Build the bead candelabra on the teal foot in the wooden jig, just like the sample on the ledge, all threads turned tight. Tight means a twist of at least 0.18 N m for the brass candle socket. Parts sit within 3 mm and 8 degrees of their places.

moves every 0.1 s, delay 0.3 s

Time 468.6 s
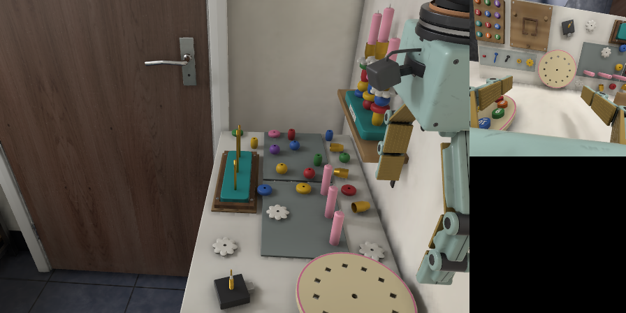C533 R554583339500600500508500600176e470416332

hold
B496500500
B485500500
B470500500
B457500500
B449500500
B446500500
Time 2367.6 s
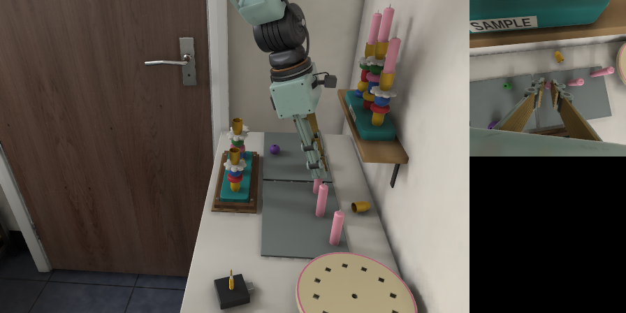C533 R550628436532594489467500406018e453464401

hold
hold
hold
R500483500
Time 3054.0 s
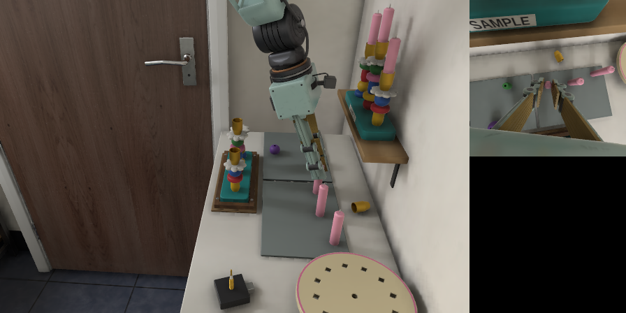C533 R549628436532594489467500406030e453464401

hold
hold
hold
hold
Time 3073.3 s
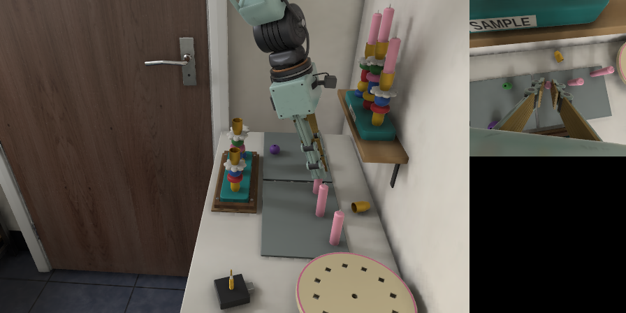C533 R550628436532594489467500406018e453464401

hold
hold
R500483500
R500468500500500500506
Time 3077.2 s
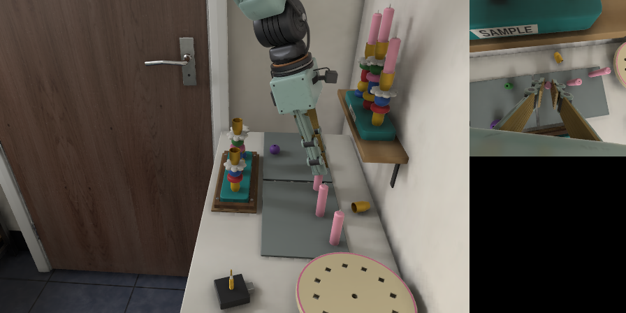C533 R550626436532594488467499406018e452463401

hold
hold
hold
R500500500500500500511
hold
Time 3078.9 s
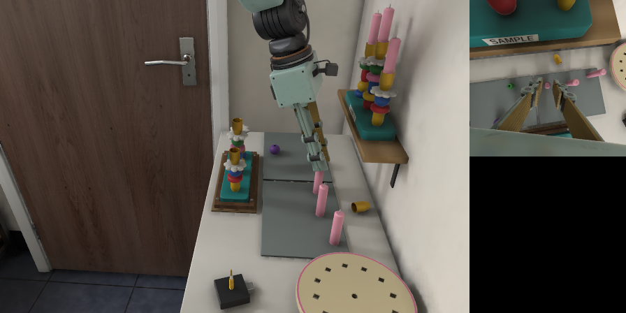C533 R550618436533594489467500406030e449458399

hold
hold
hold
hold
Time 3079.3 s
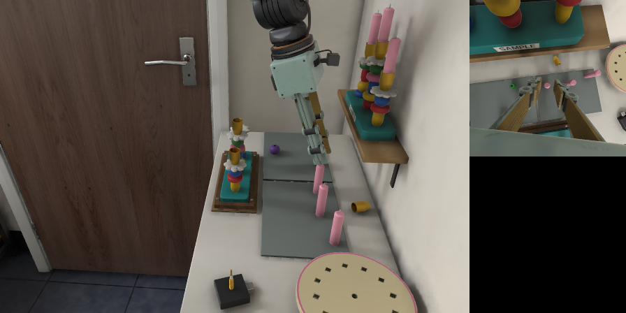C533 R550616436532594488467500406036e449457399

R500516500
R500530500
R501533500
R500522500
R500510500
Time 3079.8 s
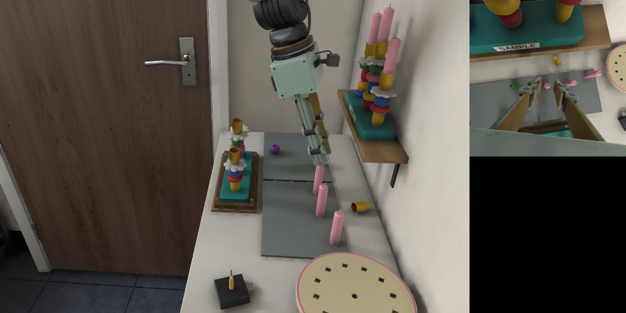C533 R549620436532594488467500406036e451460400

hold
hold
R499499500501500500478
hold
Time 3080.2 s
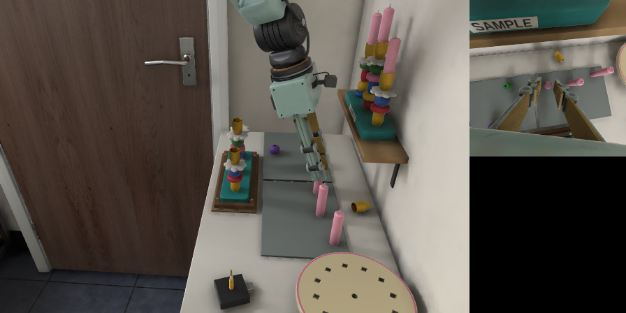C533 R550628436532594488467500406036e453464401

hold
hold
hold
hold
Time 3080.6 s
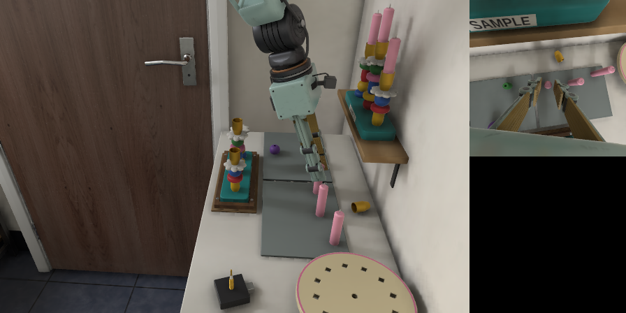C533 R550628436532594489467500406027e453464401

hold
R500500500500500500493
R500500500500500500504
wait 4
R500491500
R500484500
R499490500
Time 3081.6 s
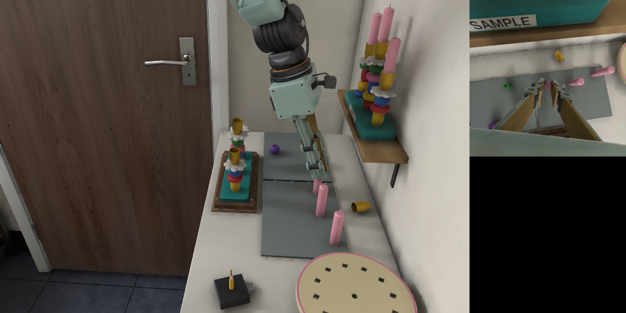C533 R549628436532594489467500406018e453464401

R500504500
R501512500
R500510500
R500506500
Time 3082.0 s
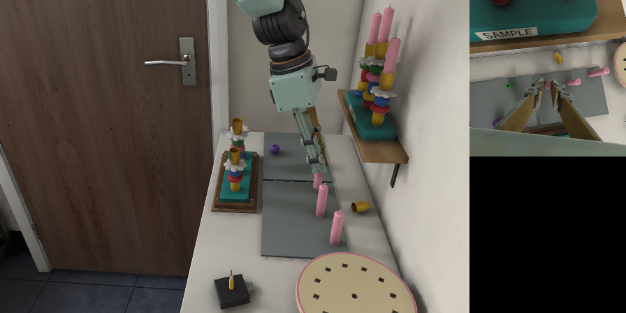C533 R549625436532594489467500406018e452462400

hold
hold
R500500500500500500511
hold
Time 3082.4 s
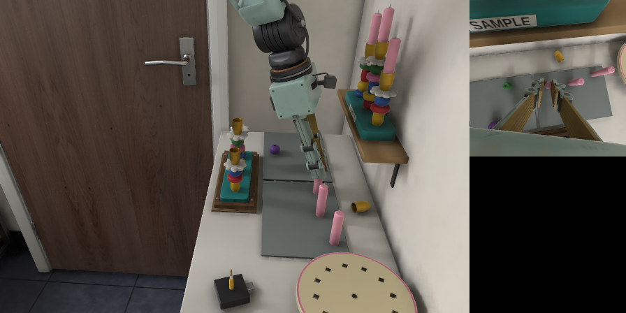C533 R549628436532594489467500406018e453464401

hold
hold
hold
hold
R500483500
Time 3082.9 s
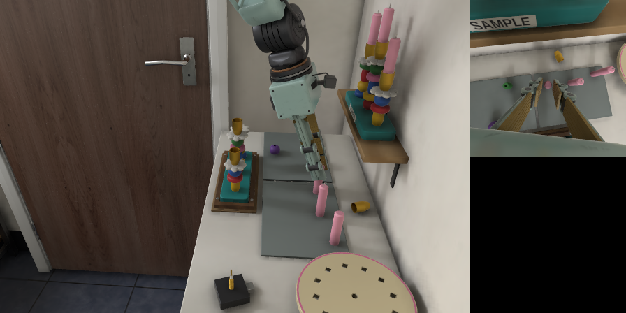C533 R549628436532594489467500406030e453464401

R500468500500500500506
R499467500
R500481500
R500493500
hold
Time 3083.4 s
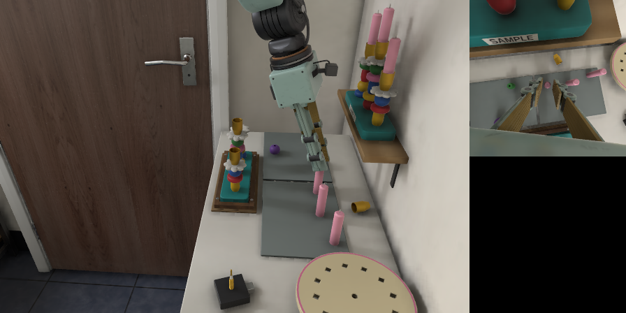C533 R549617436533594489467501406036e449457399

hold
hold
hold
hold
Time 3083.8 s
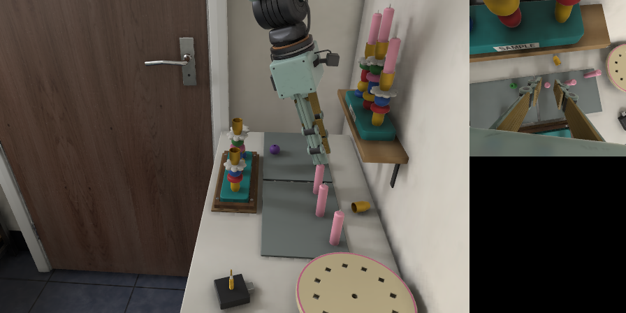C533 R549616436532594489467500406036e449456399

R501515500
R501530500
R501533500
R500522500
R500509500
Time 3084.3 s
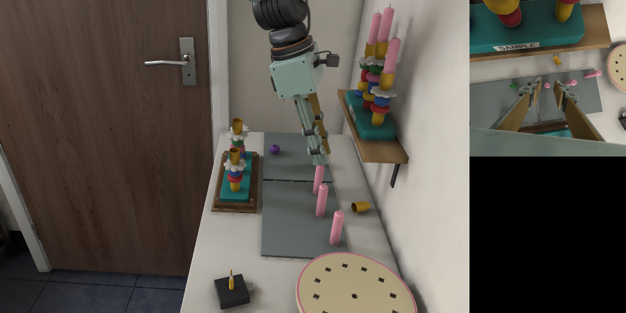C533 R549620436532594489467500406036e451460400

R500505500500500500500
hold
R500500500500500500478
hold
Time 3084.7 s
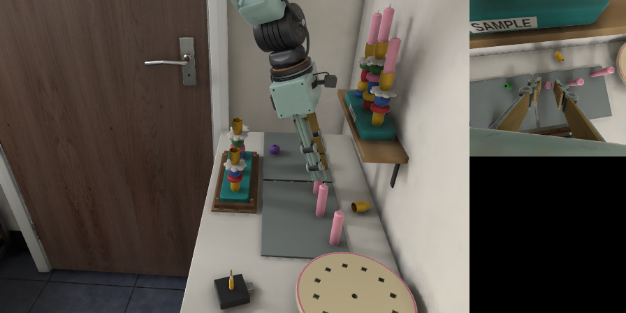C533 R550628436532594489467500406036e453464401

hold
hold
hold
hold
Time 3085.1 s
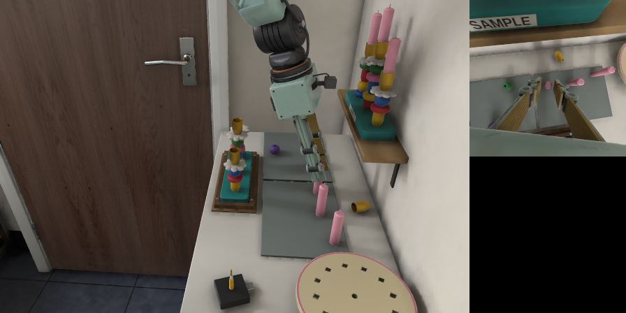C533 R550628436532594489467500406027e453464401

hold
R500499500500500500493
R500500500500500500504
hold
R500500500
hold
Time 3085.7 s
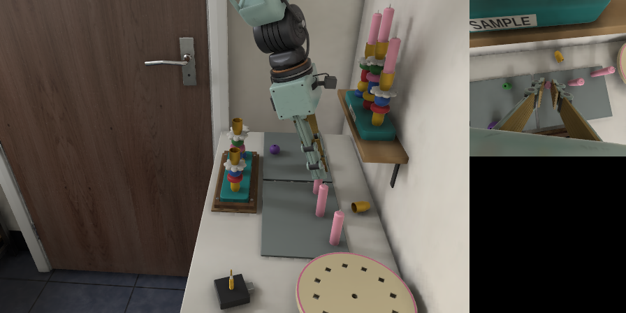C533 R550628436532594489467500406019e453464401

hold
hold
R500491500
R500484500
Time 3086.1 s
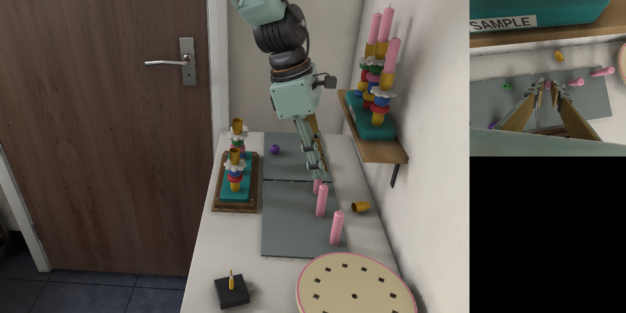C533 R550628436532594489467500406018e453464401

R499490500
R500504500
R501512500
R500510500
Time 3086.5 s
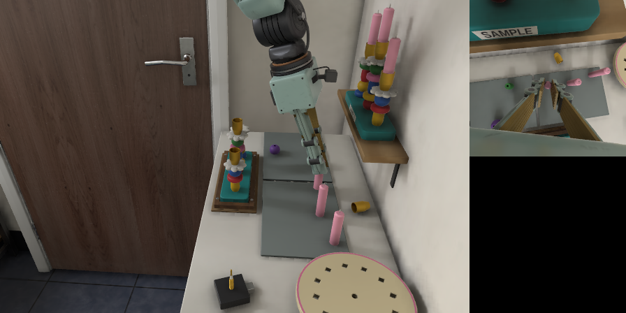C533 R549624436532594489467500406018e452461400

R500506500
hold
R500500500
hold
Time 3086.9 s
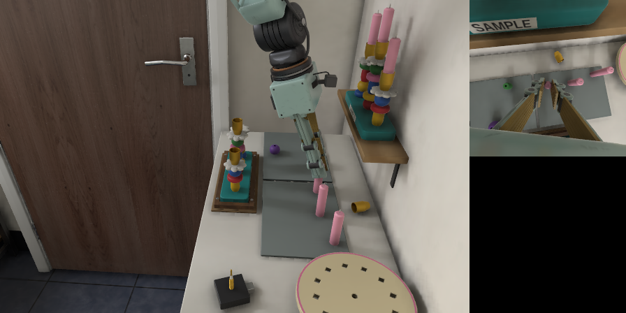C533 R550628436532594489467500406018e453464401

R500501500500500500511
hold
hold
hold
hold
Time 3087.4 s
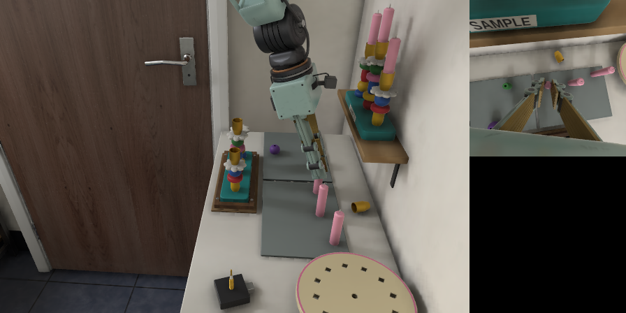C533 R550628436532594489467500406022e453464401

hold
R500482500
R500467500500500500506
R499466500
R500481500
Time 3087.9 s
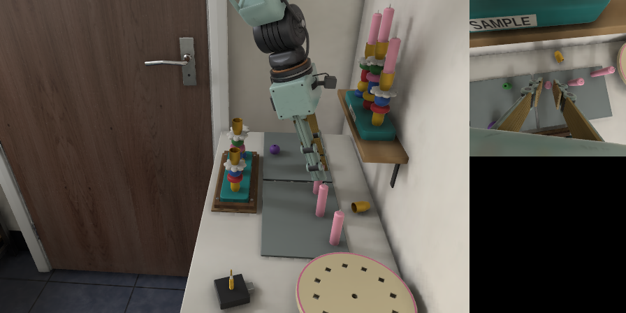C533 R550628436532594489467500406030e452462401

R500493500
hold
hold
R500501500
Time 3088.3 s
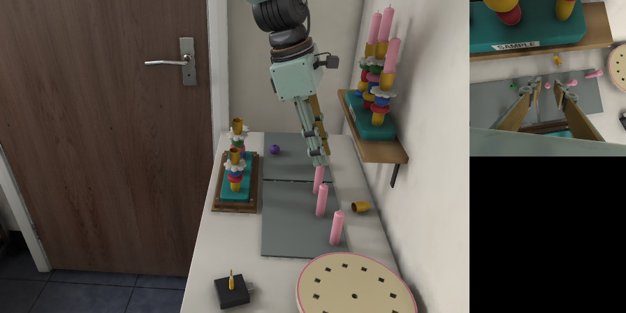C533 R549616436532594489467500406036e449456399

hold
hold
R500515500
R500530500
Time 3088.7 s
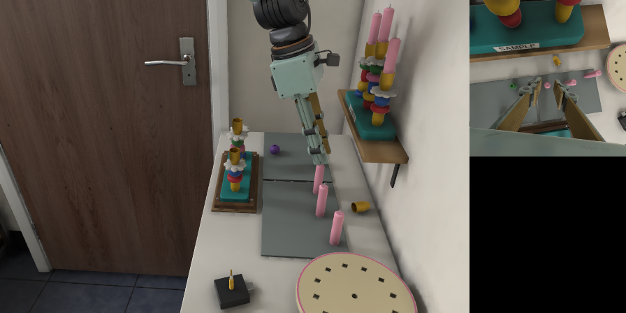C533 R549616436532594489467500406036e449456399

R501533500
R500523500
R500509500
R500504500
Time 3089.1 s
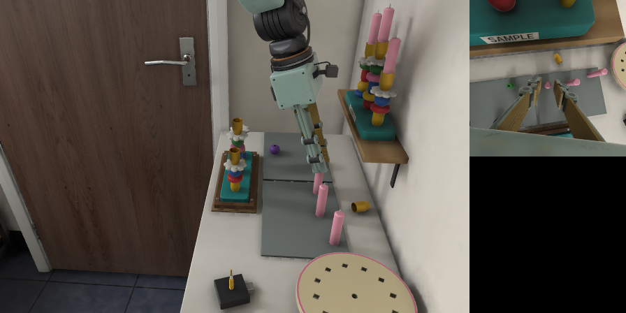C533 R550626436532594488467500406036e452462401

hold
R499500500500500500478
hold
R500500500
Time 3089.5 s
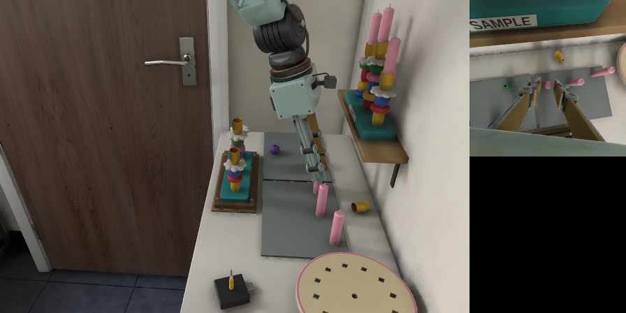C533 R550628436532594489467500406036e453464401

hold
hold
hold
hold
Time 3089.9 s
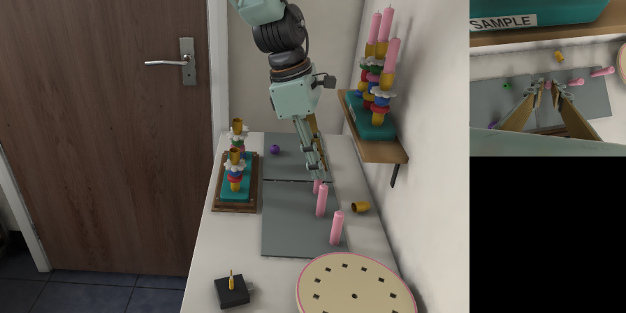C533 R550628436532594489467500406019e453464401

R500500500500500500493
R500500500500500500504
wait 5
R500491500
R500484500
R499490500
R500504500
R501512500
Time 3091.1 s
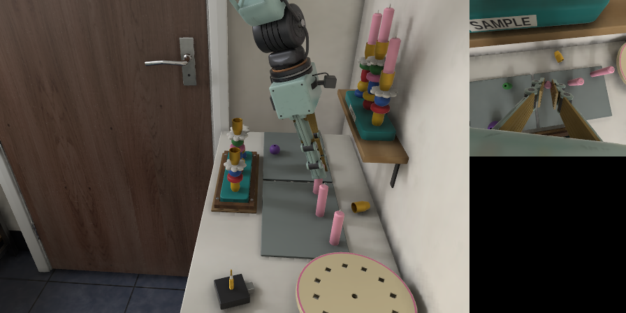C533 R550626436533594489467500406018e452462401

R500510500
R500506500
hold
hold
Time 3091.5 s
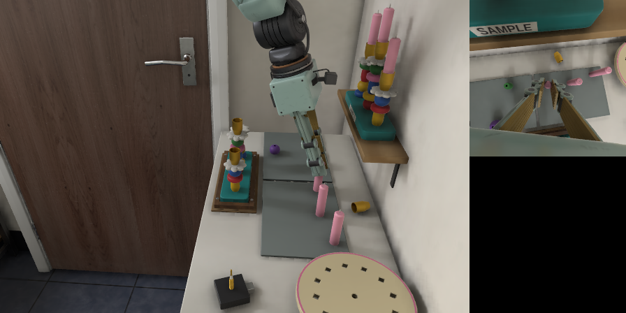C533 R550627436532594489467500406018e453464401

R500500500500500500511
hold
hold
hold
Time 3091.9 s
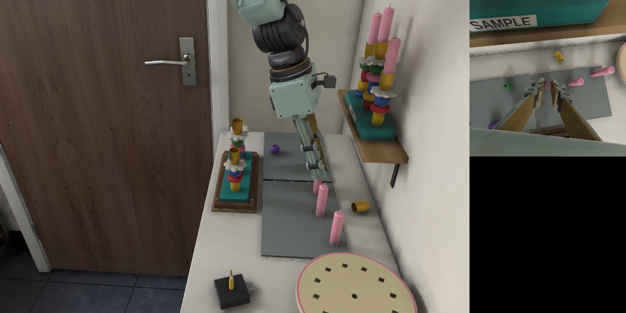C533 R550628436532594489467500406018e453464401

hold
hold
hold
hold
hold
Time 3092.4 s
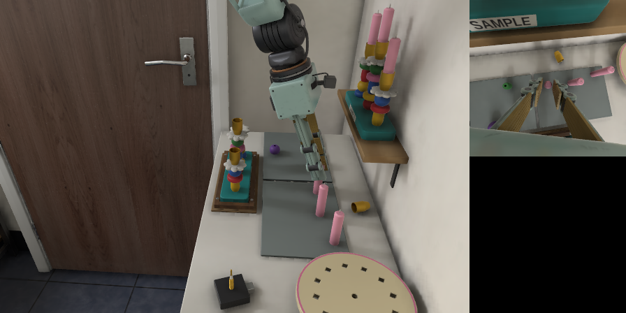C533 R550628436532594489467500406030e453464401

R500483500
R500468500500500500506
R499467500
R500480500
R500493499
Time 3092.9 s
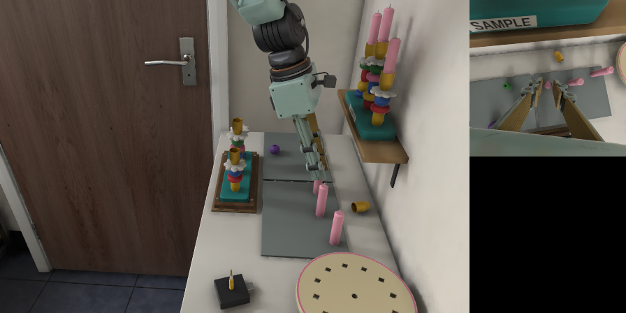C533 R550624436533594489467500406030e450460400

hold
hold
hold
hold
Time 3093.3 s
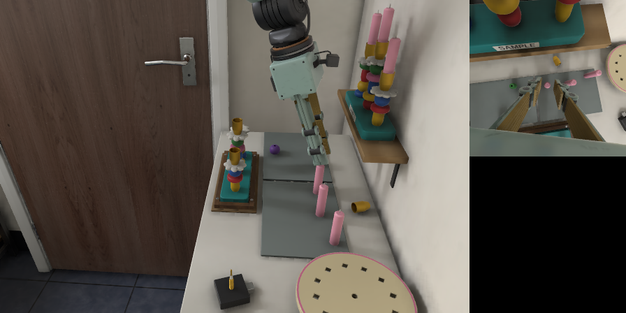C533 R549616436533594489467500406036e449456399

hold
R500515501
R501529501
R501533500
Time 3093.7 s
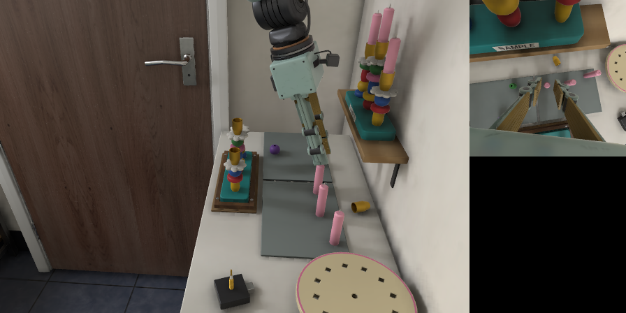C533 R549616436533594489467500406036e449456399

R500523499
R500510500
hold
hold
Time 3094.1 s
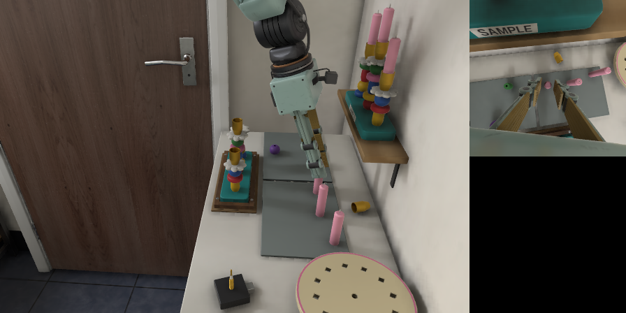C533 R550627436532594488467500406036e453463401

R500499500500500500478
hold
hold
hold
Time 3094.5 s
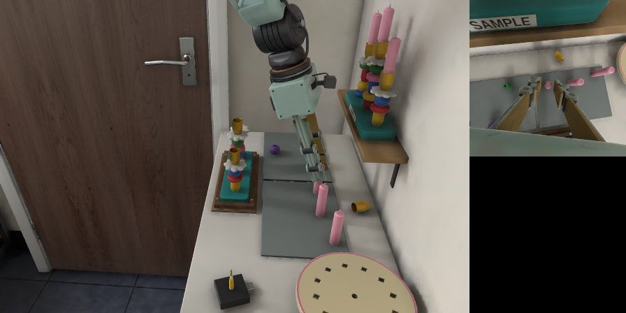C533 R550628436533594489467500406036e453464401

hold
hold
hold
R499500500500500500493
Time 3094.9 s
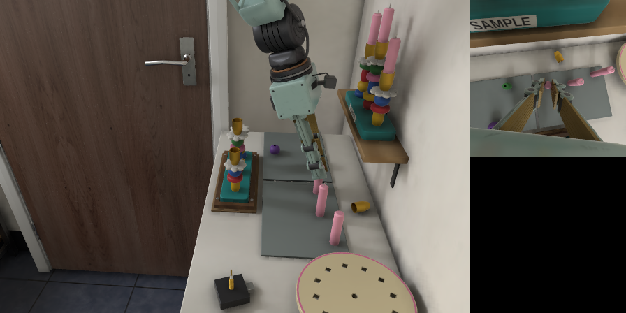C533 R550628436532594488467500406019e453464401

R499500500500500500504
R500500500
hold
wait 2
R500491500
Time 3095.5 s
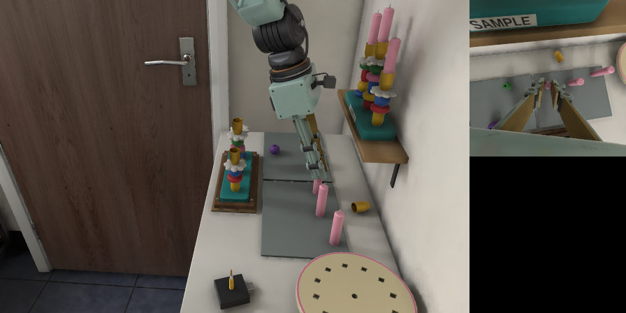C533 R550628436532594488467500406018e453464401

R500484500
R499490500
R500504500
R501512500
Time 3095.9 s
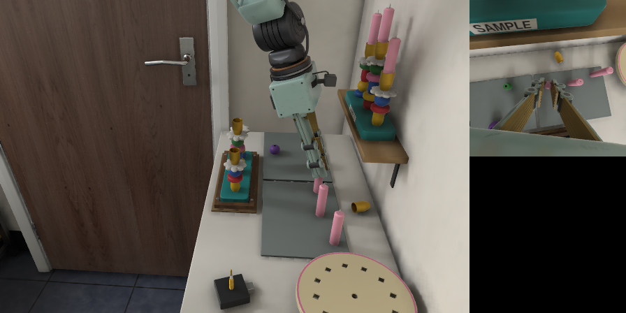C533 R550624436533594489467500406018e452462401

R500510500
R500506501
hold
hold
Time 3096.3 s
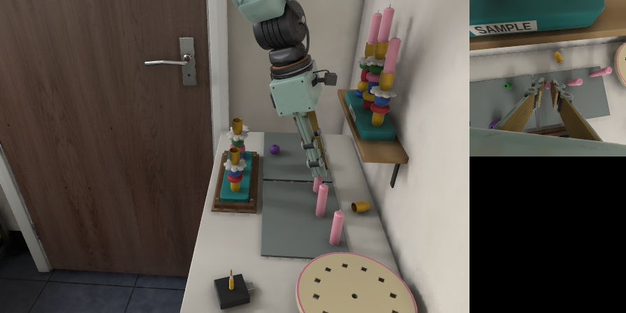C533 R550627436532594488467500406018e453464401

hold
R500500499500500501511
hold
hold
hold
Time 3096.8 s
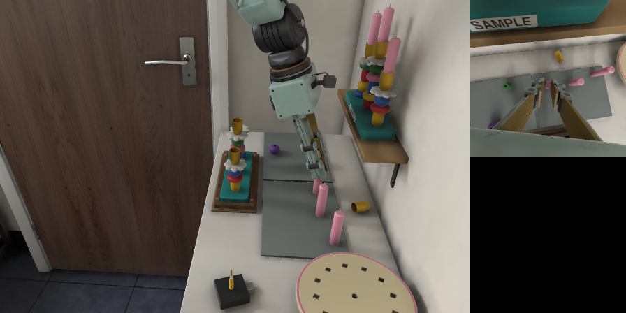C533 R550628436532594488467500406018e453464401

hold
hold
hold
hold
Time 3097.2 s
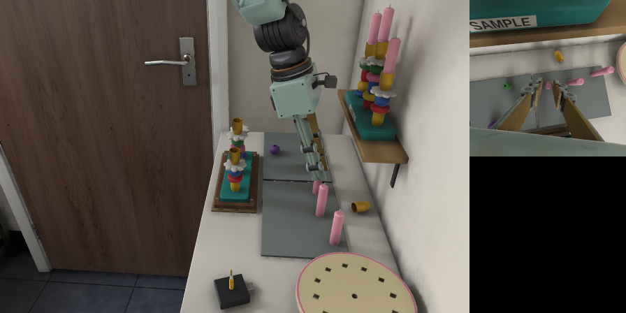C533 R550628436532594488467500406030e453464401

R500483500
R500468500500500499506
R499467501
R500481501
R500493500
hold
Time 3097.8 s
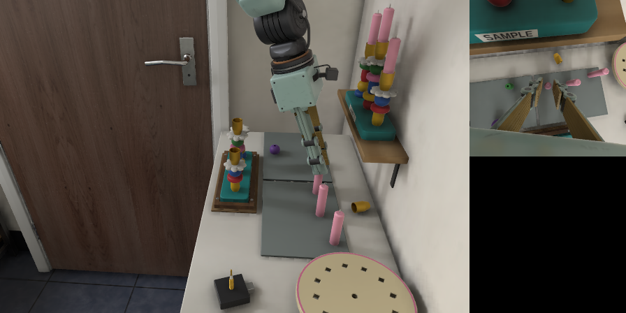C533 R549618436533594489467501406030e449457399

hold
hold
hold
hold
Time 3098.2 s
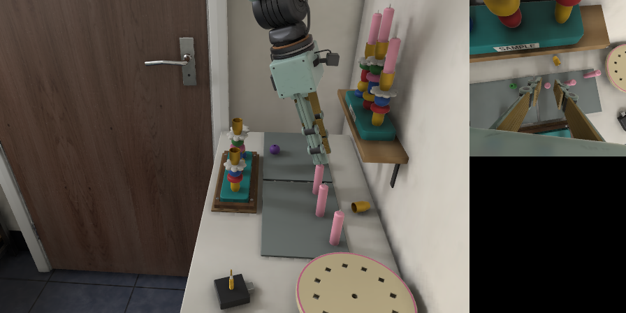C533 R549616436533594489467500406036e449456399

R500516500
R500530500
R501533500
R500522499500500500500
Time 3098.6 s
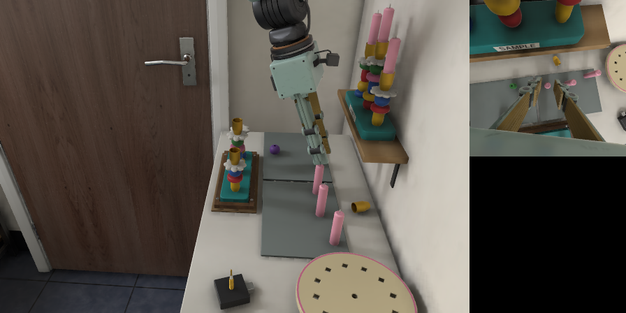C533 R549617436532594489467500406036e449458399

R500510500
hold
hold
R499499500500500500478
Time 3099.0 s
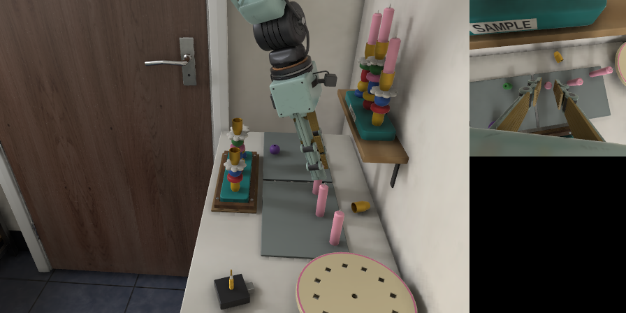C533 R550628436532594488467500406036e453464401

hold
hold
hold
hold
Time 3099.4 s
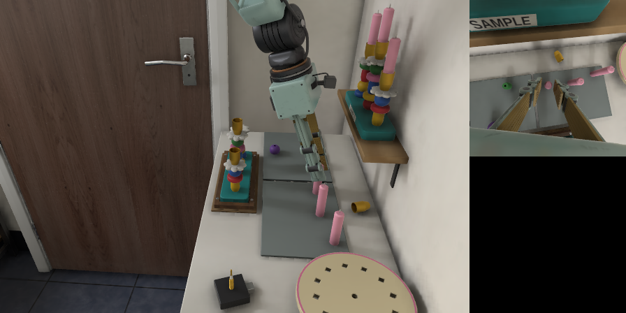C533 R549628436532594488467500406019e453464401

hold
R500500500500500500493
R500500500500500500504
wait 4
R500491500
R500484500
R500490500
R501504500
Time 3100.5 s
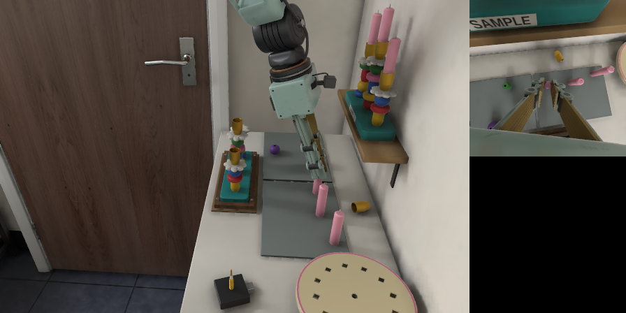C533 R550627436532594488467500406018e452463401

R502512500
R501510500
R500506500
hold
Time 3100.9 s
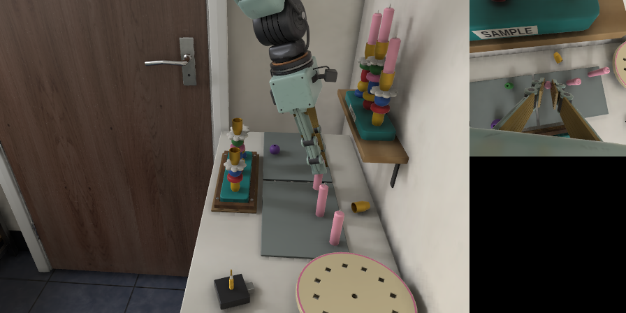C533 R550626436532594488466499406018e452463401

hold
R500501500
hold
hold
